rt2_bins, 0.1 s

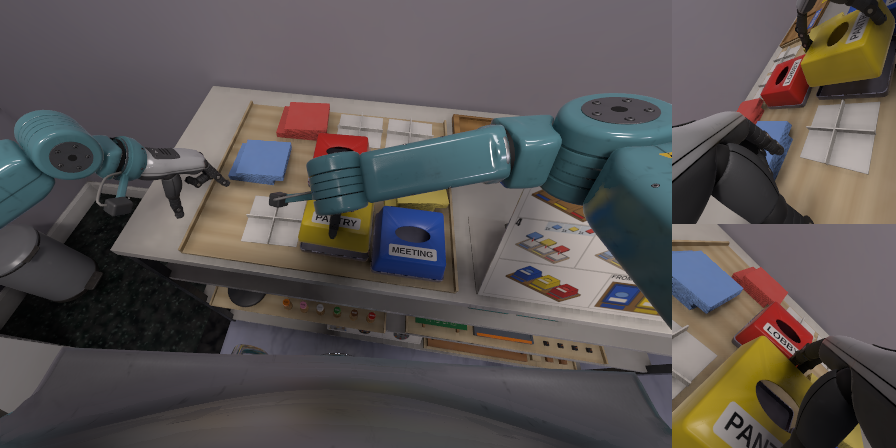R 441 9 107, 1 -1 -100, 99 -13 1, 96, tips 15 -25 116, 21 113 120, 4 114 121. L 438 278 123, 0 0 -100, -76 65 0, 64, tips 15 9 124, 15 -98 126, 6 -44 75. Base. Camera 123 3 565, 51 2 -86, 4 -100 0

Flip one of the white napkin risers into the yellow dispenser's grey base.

0 131 124 144 128 128 128 0 128 128 128 128 128 128 128 128 128 129 115 127 128 128 140 128 128 128 128 128 128 128 128 128 128 128 128 128
